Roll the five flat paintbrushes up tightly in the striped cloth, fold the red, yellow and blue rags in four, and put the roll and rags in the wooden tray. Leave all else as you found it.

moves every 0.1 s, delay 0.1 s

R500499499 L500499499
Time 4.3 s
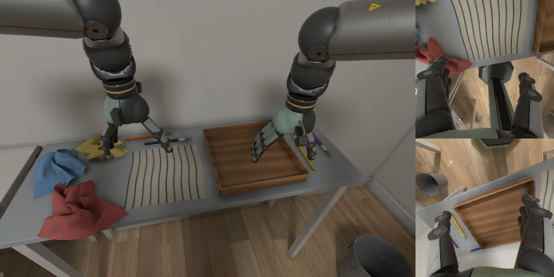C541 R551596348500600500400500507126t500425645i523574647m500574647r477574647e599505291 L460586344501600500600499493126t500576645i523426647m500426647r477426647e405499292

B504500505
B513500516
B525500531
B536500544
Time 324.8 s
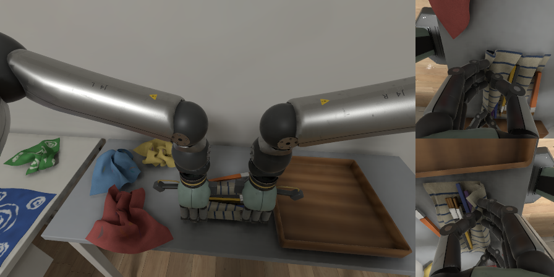C541 R531629322498600500492500400000t500486644i523496645m500502648r477498645e598524303 L496629324502600500508500600000t500509645i523500645m500493648r477501645e427527319

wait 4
Rt500504498i500502500m500495497r500501500 Lt500493496i500499500m500508496r500499500
Rt500500499i500510501m500503498r500509501 Lt500500498i500492501m500501498r500492501
Rt500495501i500517502m500513499r500518502 Lt500509500i500484502m500491499r500483502
Rt500492501i500517501m500516499r500518501 Lt500512501i500482502m500488499r500481502
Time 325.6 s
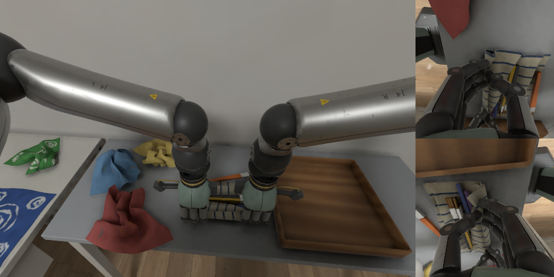C541 R531629322498600500492500400000t500486643i523498645m500503647r477499645e598524303 L496629324502600500508500600000t500510644i523498645m500492648r477499645e427527319

Rt500493502i500516501m500514501r500515501 Lt500511501m500488500r500486501
Lm500493500
Rm500504500 Lm500497500
hold
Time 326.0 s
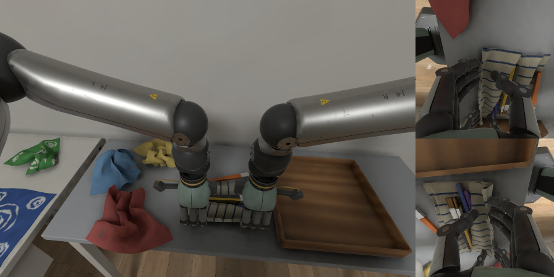C541 R531629322498600500492500400022t500479645i523517646m500518647r477518647e598524303 L496629324502600500508500600022t500520645i523481647m500481647r477481647e427527319

hold
R500498500
hold
R499498499501500499500
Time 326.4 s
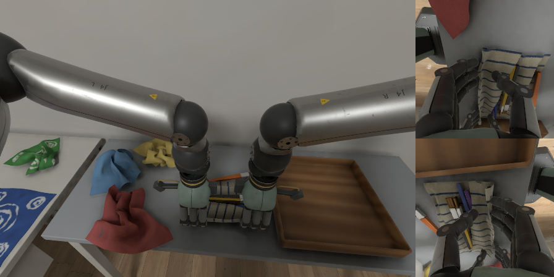C541 R531628322498600500492500400024t500479645i523520647m500520646r477520647e598524303 L496629324502600500508500600024t500522645i523480647m500480647r477480647e427527319

L499498499
L499498499501500500500
R500499499
hold
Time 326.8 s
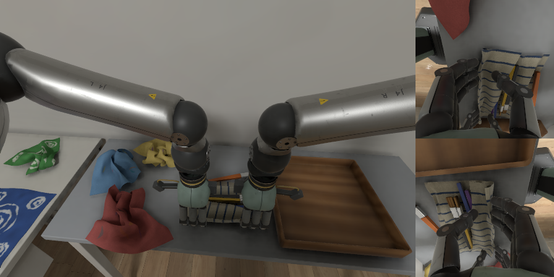C541 R531628322499600501492501400024t500479645i523520647m500520646r477520647e597524303 L495628324502600500508500600024t500522645i523480647m500480647r477480647e427527319

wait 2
R500497499t500497500i500503500m500502500r500503500 L500497500t500503500i500497500m500498500r500497500
R500494500t500493500i500507500m500506500r500506500 L500494500t500506500i500494500m500494500r500494500
R500489500t500490500i500510500m500509500r500509500 L500490499t500509500i500491500m500491500r500491500
R500485500499500501500t500489500i500511500m500511500r500511500 L500486500t500511500i500490500m500489500r500489500
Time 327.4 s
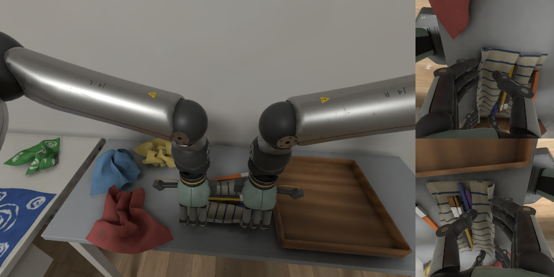C541 R531627322499600501492501400028t500476645i523522647m500522646r477522647e597523303 L495627324502600500508499600028t500524645i523477647m500478647r477478647e427527319

R500482503 L500483503499500500500e498490496
R501482508 L499482507e498488495
R501483512 L498483511
R502485514 L497485514
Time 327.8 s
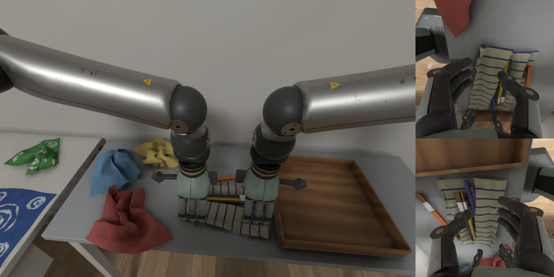C541 R531620324498600500492500400049t500467645i523533647m500532646r477533647e598520301 L495621326502600499508500600048t500534645i523468647m500468647r477468647e426522317

R502486515 L496486514
R501487516e494492499 L496486515
R501488514 L497488513
R501489512 L497490511e502491496
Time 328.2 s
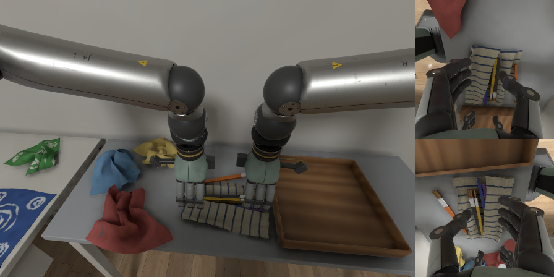C541 R532614331498600500492500400050t500466645i523533647m500533646r477533647e597517300 L494614332502600499508501600050t500535645i523468647m500467647r477467647e424519315

R501493508 L498493507e503487494
R501496504 L500494504e504490496
R501498501 L500497501e502495498
R500499500 L500499500e501499500
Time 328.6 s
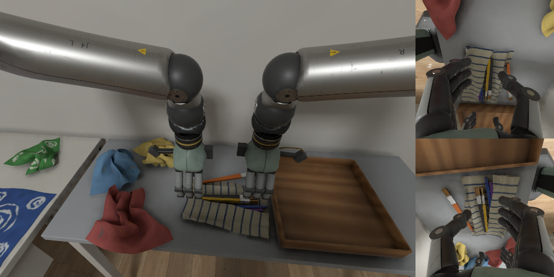C541 R532611335498600500492500400050t500466645i523533647m500533646r477533647e596515299 L493611336502600499508501600050t500535645i523468647m500467647r477467647e425515313

hold
hold
R500500498499500500500t500498500i500501500m500501500r500501500 L500500499t500501500i500498500m500499500r500499500
R500501498498500500500t500495500i500505500m500505500r500505500 L501501499499500500500t500505500i500495500m500495500r500495500
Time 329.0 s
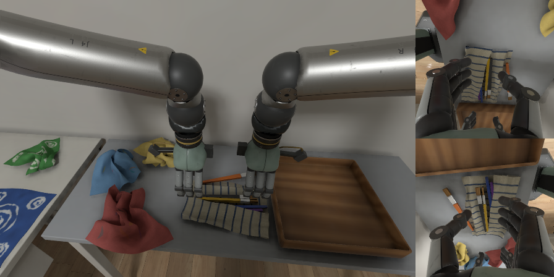C541 R532611336498600500492500400050t500466645i523533647m500533646r477533647e596515299 L493611336502600499508501600050t500535645i523468647m500467647r477467647e426514313

R499503498496500500500t500492500i500508500m500508500r500508500 L501503499496500500500t500508500i500492500m500492500r500492500
R498505498495500500500t500489500i500511500m500511500r500510500 L502504500495500501500t500511500i500489500m500490500r500490500
R498506499494500501500t500488500i500511500m500511500r500511500 L503505500494500501500t500512500i500488500m500489500r500489500
R499506498493500501500t500487500i500512500m500512500r500512500 L504506500493500500500t500512500i500488500m500488500r500488500
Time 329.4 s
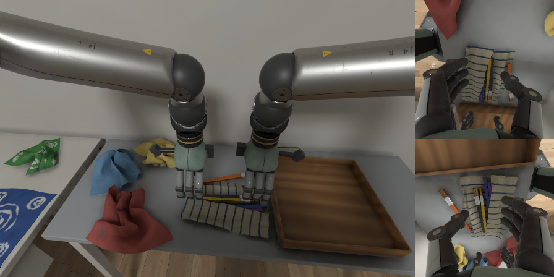C541 R532613335498600495492494400064t500459645i523540647m500540647r477540647e594516301 L494613336501600495508505600063t500541645i523460647m500460647r477460647e427516314

R498506497492500501500t500487500i500512500m500512500r500512500 L503506500492501500500t500512500i500489500m500488500r500488500
R497507497492500501500t500488500i500512500m500512500r500512500 L503507499492500501500t500513500i500489500m500488500r500488500
R498507498493500500500t500489500i500510500m500510500r500510500 L502507500493500501500t500512499i500490499m500490499r500490499
R499508498494500500500 L502507499494500501500
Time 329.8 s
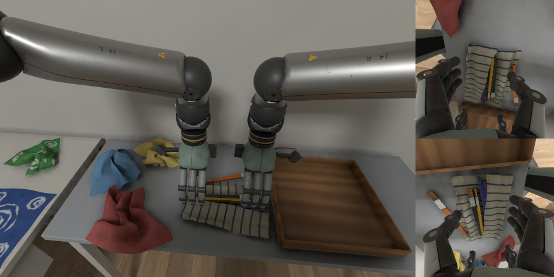C541 R531616334497598483492483402093t500445646i523555647m500555647r477555647e592519304 L495615336501599483508517598091t500555646i523446647m500446647r477446647e431519317

R499509497495500500500t500496499r500503499 L502508498496500501500
R499510496 L501510497498500500500t500502500m500498500r500498500
R499512496499500500500 L500512496499500500500
R499513496 L499513495
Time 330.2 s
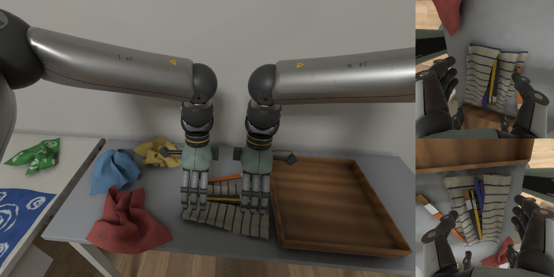C541 R531620333497597476492476403105t500439645i523561647m500561647r477560647e589522306 L496619336500597476508524597104t500562645i523440646m500440646r477439646e434522318

R500512497t500499500 L500512495
R500512497 L500512496
R500511497 L499510496
R500509497 L499509496
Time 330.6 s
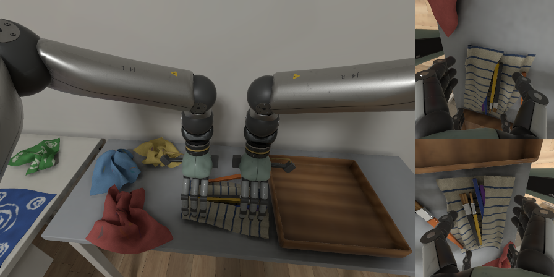C541 R531626332497597476492475403106t500438645i523561647m500561647r477561646e589526307 L496625334499597476508524597106t500563645i523440646m500439646r477439646e435525320

R500506497 L500506497
R500504498 L500504498
hold
hold
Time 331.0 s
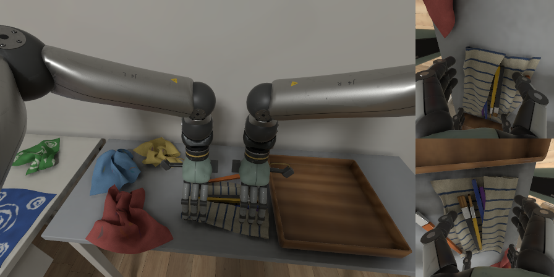C541 R531629331497597476492475403106t500437645i523561647m500561647r477561646e590528308 L496628333500597476508524597106t500563645i523440646m500439646r477439646e434527320

hold
R499499498 L500499498
R499499497 L500499497
R500499495 L499499495
R500499493 L499499493
